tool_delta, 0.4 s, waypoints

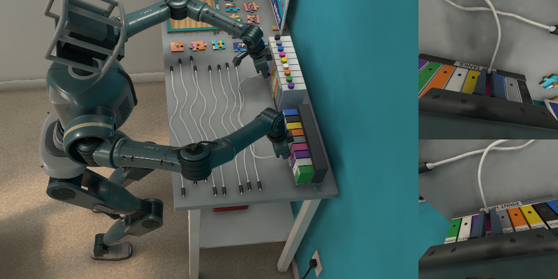R 297 1294 869, 34 94 3, -12 1 99, 11. L 256 1295 1241, 34 94 4, -11 -1 99, 11. Base. Camera 1348, 3 81 58, 100 -3 0

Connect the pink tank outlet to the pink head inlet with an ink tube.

R478498508500493501489 L479502506500492499489 B500500500
